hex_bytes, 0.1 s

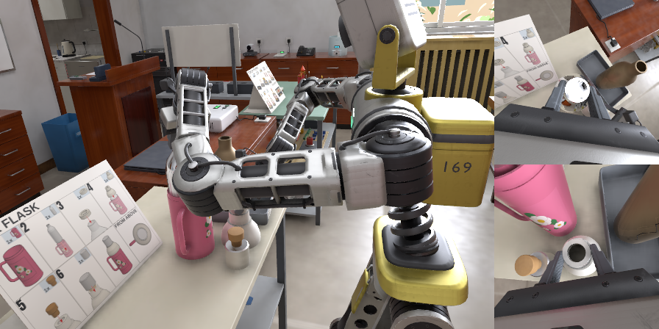R -51 544 950, -57 82 4, 8 1 100, 50. L -192 325 914, -30 81 50, 86 0 51, 41. Base. Camera 1441, -2 40 92, 100 6 0

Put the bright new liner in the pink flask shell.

800800800800800800A1F79C80288B800800800FF2800800800
